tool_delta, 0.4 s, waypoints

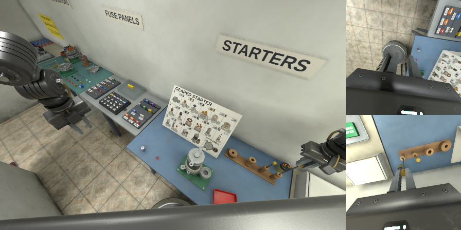R 536 547 175, 0 100 0, -82 -1 58, 12. L -342 421 274, 0 100 0, 65 0 76, 26. Base. Camera 777, 0 78 63, 100 0 0

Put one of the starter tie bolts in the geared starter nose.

R548638465500501468495 L500500500 B500500500
